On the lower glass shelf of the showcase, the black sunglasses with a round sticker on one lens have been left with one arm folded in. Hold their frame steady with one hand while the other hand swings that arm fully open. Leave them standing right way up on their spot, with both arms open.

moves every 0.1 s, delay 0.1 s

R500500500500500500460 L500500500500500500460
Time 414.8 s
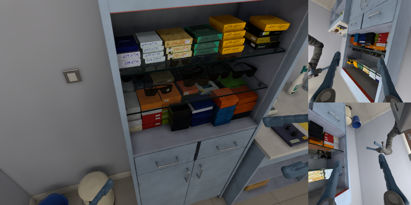C540 R568590314418555516483502402124e654627327 L479637304560525576421502561124e406688221

R499501503498502501460 L501499503502500502460
R497502508495505502460 L502498507504501506460
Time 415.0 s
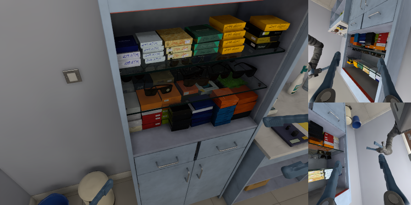C540 R568590314418555516483502402124e654627327 L479637304560525576421502561124e406688221

R495504515490510503460 L504497513508501512500
R492505522485515505460 L506495519511502518460
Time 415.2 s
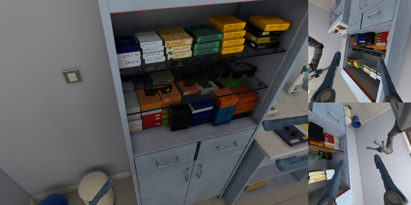C540 R567591316418555516480499402085e654628327 L480636306559526576421498562115e406687221

R489507530479520507464 L509493526515503524460
R487509538474525510500 L511491533519504530460
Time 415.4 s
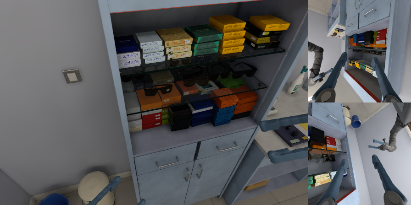C540 R566591319418554519472490405084e654629328 L481635309557527577423486562084e404683220

R485511543471528512500 L512490538521505535460
R484511545470530513500e489516512 L512489540522506537460
